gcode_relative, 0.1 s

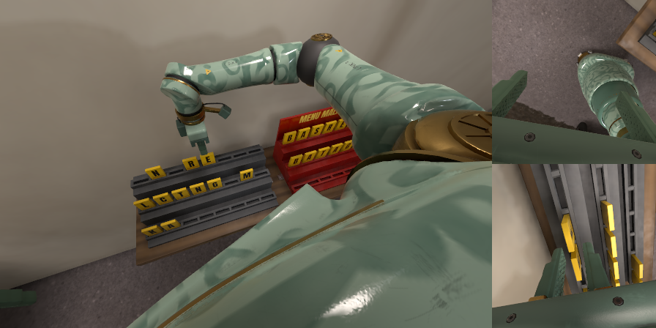R 456 -155 1025, 0 0 -100, -94 33 0, 23. L 312 329 1069, 0 0 -100, 0 -100 0, 110. Base. Head -38 56. Camera 94 -44 1458, 44 -34 -83, -61 -79 0

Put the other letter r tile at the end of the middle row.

T1 G91 G1 X7.8 Y15.5 Z-8.3
